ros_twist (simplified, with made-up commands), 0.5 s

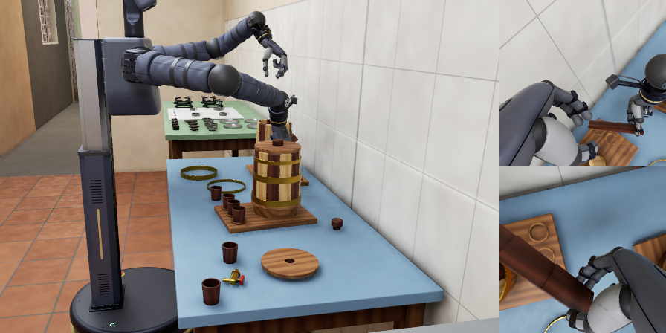R 543 -160 157, -32 65 -69, 57 -45 -69, 32, tips 15 24 124, 24 71 125, 6 71 125, -10 43 56, -22 42 51. L 559 -59 438, -21 -17 -96, -89 44 11, 27, tips 15 -26 124, 24 -68 126, 7 -68 125, -10 -40 66, -21 -39 59. Base. Camera 117 -1744 559, 20 94 -27, 98 -20 2

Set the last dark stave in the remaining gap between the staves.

right_twist: {linear: {x: -0.035, y: 0.026, z: 0.085}, angular: {x: 0.85, y: -0.10, z: 0.69}}
right_gripper: {position: 0.017}
right_thumb: {thumb_x: 0.000, thumb_y: 0.000, thumb_z: 0.000}
right_index: {index_x: 0.000, index_y: 0.000, index_z: 0.000}
right_middle: {middle_x: 0.000, middle_y: 0.000, middle_z: 0.000}
right_ring: {ring_x: 0.000, ring_y: 0.000, ring_z: 0.000}
right_little: {little_x: 0.000, little_y: 0.000, little_z: 0.000}
left_twist: {linear: {x: -0.049, y: -0.040, z: 0.012}, angular: {x: -0.05, y: 0.08, z: 0.02}}
left_gripper: {position: 0.028}
left_thumb: {thumb_x: 0.000, thumb_y: 0.000, thumb_z: 0.000}
left_index: {index_x: 0.000, index_y: 0.000, index_z: 0.000}
left_middle: {middle_x: 0.000, middle_y: 0.000, middle_z: 0.000}
left_ring: {ring_x: 0.000, ring_y: 0.000, ring_z: 0.000}
left_little: {little_x: 0.000, little_y: 0.000, little_z: 0.000}
cmd_vel: {linear: {x: 0.000, y: 0.000}, angular: {z: 0.000}}
